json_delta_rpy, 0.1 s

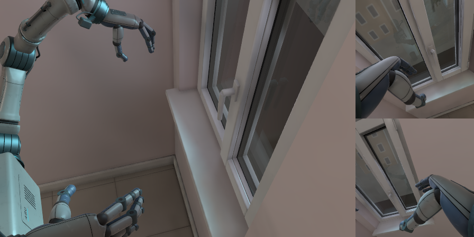R 364 -232 1483, 44 73 -53, 88 -45 10, 93, tips 15 -10 122, 21 103 119, 4 105 123, -13 105 119, -28 101 98. L 533 209 1362, 13 -26 -96, -99 1 -14, 63, tips 15 -9 122, 21 -83 123, 4 -90 123, -12 -86 120, -28 -88 105. Camera 404 -477 1972, 20 57 -80, 94 -34 0

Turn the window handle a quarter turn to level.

{"left": {"position": {"x": 8.1, "y": 1.1, "z": -14.4}, "rotation": {"roll": -3.7, "pitch": -2.0, "yaw": -0.4}, "grip": 0.65, "little": {"little_x": 0.6, "little_y": 1.1, "little_z": 0.2}}}
